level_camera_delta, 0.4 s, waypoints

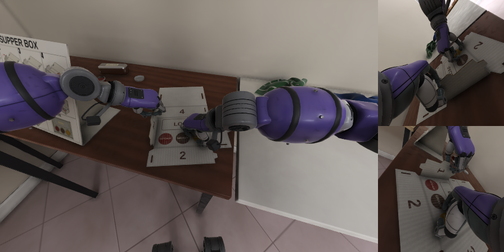R 17 380 254, 0 100 1, -75 0 67, 13, tips 16 26 105, 18 66 106, 6 43 72, -10 41 65. L -120 325 329, 11 93 35, -97 17 -16, 0, tips 18 -34 105, 21 -48 104, 6 -43 71, -10 -40 63. Base. Head -5 50. Camera 1176, 0 77 64, 100 0 0

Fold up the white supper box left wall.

R500505499499500499502t502500501i499502502m500500500r500500500 L500502501500500500500t501492497i501509496m500500495r500500496 B500500500
